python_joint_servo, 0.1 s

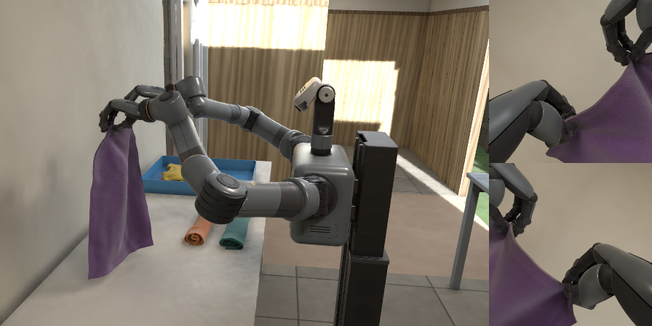R joints 89 66 -57 110 44 -56 55, 668 -68 1329, 65 12 -75, 69 32 65, 0, tips 16 43 121, 24 54 124, 6 54 124, -13 49 121. L joints 86 69 -56 112 42 -60 62, 665 96 1316, 64 -9 -77, -74 21 -64, 0, tips 16 -41 122, 24 -56 125, 6 -54 124, -13 -50 121. Torso joints 628. Base. Camera 157 1263 1605, 9 -95 -30, -99 -11 3
right.servo_j([1.546, 1.148, -0.991, 1.914, 0.776, -0.982, 0.966])
right.gripper.move(0.000)
right.move_thumb(0.016, 0.043, 0.121)
right.move_index(0.024, 0.054, 0.124)
right.move_middle(0.006, 0.054, 0.124)
right.move_ring(-0.013, 0.049, 0.121)
left.servo_j([1.505, 1.199, -0.983, 1.963, 0.741, -1.047, 1.074])
left.gripper.move(0.000)
left.move_thumb(0.016, -0.041, 0.122)
left.move_index(0.024, -0.056, 0.125)
left.move_middle(0.006, -0.054, 0.124)
left.move_ring(-0.013, -0.050, 0.121)
torso.move(0.628)
base.move(0.000, 0.000, 0.000)

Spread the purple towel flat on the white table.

right.servo_j([1.598, 1.086, -1.058, 1.868, 0.683, -1.081, 1.015])
right.move_thumb(0.021, 0.070, 0.107)
right.move_index(0.022, 0.036, 0.115)
right.move_middle(0.006, 0.045, 0.120)
left.servo_j([1.552, 1.165, -1.020, 1.902, 0.722, -1.056, 0.975])
left.move_thumb(0.022, -0.070, 0.107)
left.move_index(0.022, -0.036, 0.116)
left.move_middle(0.006, -0.045, 0.120)
